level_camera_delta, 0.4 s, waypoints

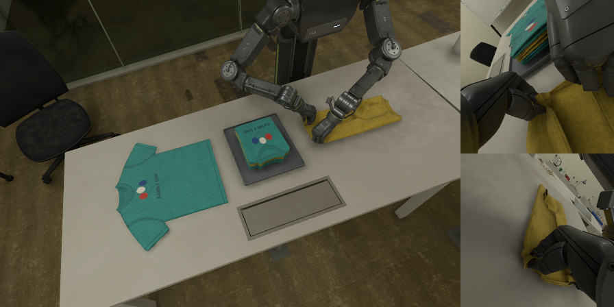R 264 982 812, 5 100 0, 100 -5 0, 1, tips 11 29 105, 18 42 106, 4 43 105, -11 40 102, -23 40 92. L 289 982 700, 0 100 0, 87 0 50, 0, tips 12 -31 105, 18 -43 106, 4 -43 107, -11 -39 103, -23 -40 92. Base. Camera 997, -8 83 55, 100 10 0

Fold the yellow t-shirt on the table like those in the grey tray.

R505482501500500500499t507540477i498479489m501489494r500499499l500501500 L506483502500500500500t506463478i498522488m501513492r500500500l500500500 B500500500
